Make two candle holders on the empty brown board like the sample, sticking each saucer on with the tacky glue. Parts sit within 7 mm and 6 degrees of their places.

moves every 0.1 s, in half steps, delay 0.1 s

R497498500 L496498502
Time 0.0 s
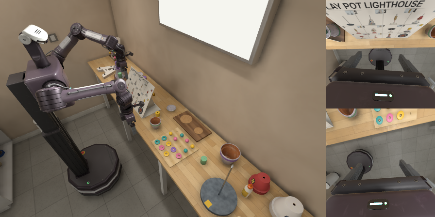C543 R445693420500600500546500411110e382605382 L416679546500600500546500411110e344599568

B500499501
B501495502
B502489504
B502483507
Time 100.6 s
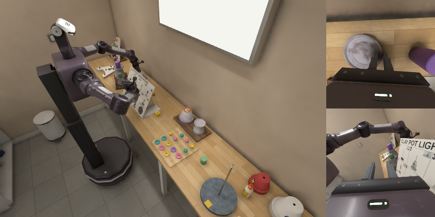C543 R414690547452503588580542542033e436647418 L426755659516598508544500410009e356651621

hold
hold
hold
L498492499498500499500
L497482497
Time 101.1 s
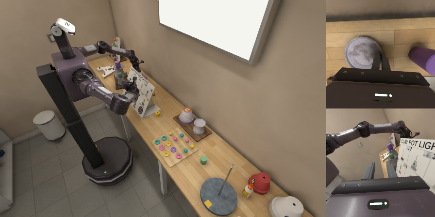C543 R414690547452503588580542542033e436647418 L426755659515598508544500410005e356651621

L497464495500502500500e499474504
L500446490500504500500e496464505
L505430478500510500500e495456506
L508424462500516500500
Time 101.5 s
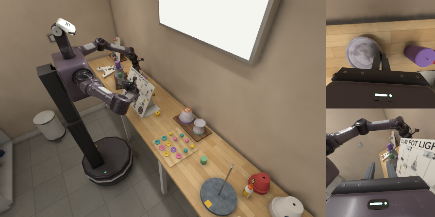C543 R414690547452503588580542542033e436647418 L427746658516598507542499409005e354645623

L514422449500522500500
L519422440500526500500
L520420436502528501500
L520420436500528500500
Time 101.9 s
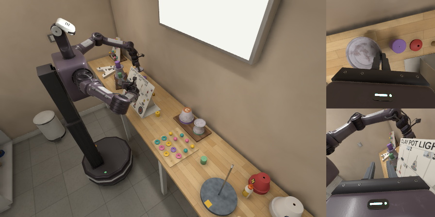C543 R414690547452503588580542542033e436647418 L430731648517598505528500404005e350634625

L520420436500530500500e510452485
L520420436500530500500e517452480
L522424433500530500500e519458477
L528430429500532500500
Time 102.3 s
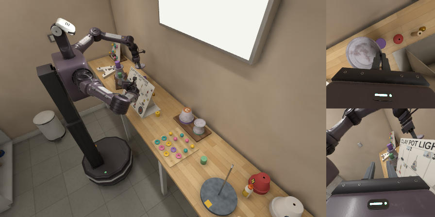C543 R414690547452503588580542542033e436647419 L436711632518598500503500400005e350623622

L530436426500534500500
L534440424500536500500
L537442421500538500500
L538444423500538500500
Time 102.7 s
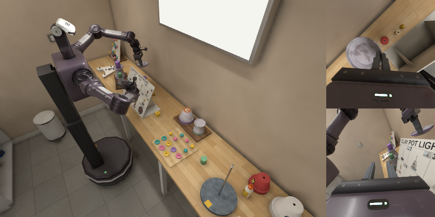C543 R414690547452503588580542542033e436647418 L443698615517598496476500403005e356616616

L533450429500534500500
L527458439500530500500e534476453
L518470460501522498500
L508482478501512498500
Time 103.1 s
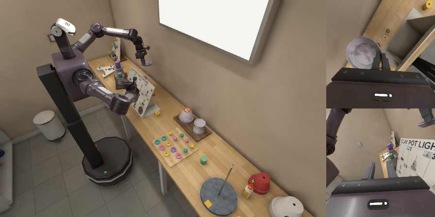C543 R414690547452503588580542542033e436647418 L451688600515598491452500412005e363610607

L502492491
L498496499
hold
hold
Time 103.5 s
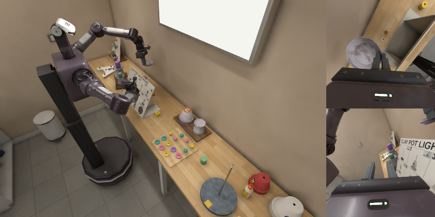C543 R414690547452503588580542542033e436647419 L452686599515598491449500414005e365608604

hold
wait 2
L495498503
hold
hold
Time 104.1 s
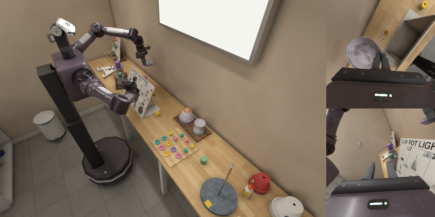C543 R414690547452503588580542542033e436647418 L452686599515598491450500414005e365608604

hold
B500499500
B501495497
B502486491
B504476484
